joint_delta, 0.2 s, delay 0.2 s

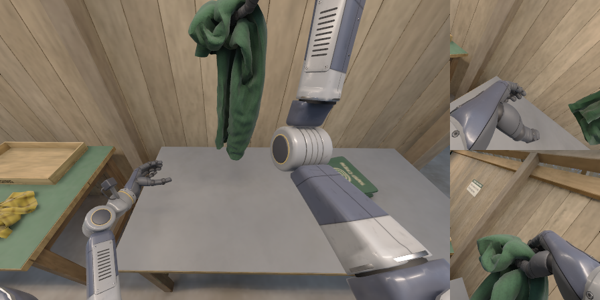R joints -11 97 8 62 25 -87 -16, 637 -21 782, 50 41 -76, 59 48 65, 4, tips 23 38 124, 21 61 127, 2 55 126, -12 52 119, -28 50 109. L joints 89 3 -64 105 61 -51 24, 530 233 330, 55 -80 -26, -82 -57 0, 80, tips 15 1 124, 21 -94 125, 4 -94 125, -12 -95 122, -28 -96 106. Torso joints 746. Base. Head 0 42. Camera 118 1 814, 74 0 -67, 0 -100 0

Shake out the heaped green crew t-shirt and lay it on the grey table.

R500500500500500499500496t498537481i498473489m502488494r500500500l500500500 L500478500513474501507496t500497500i500504500m500503500r500503500l501503501 B500500500
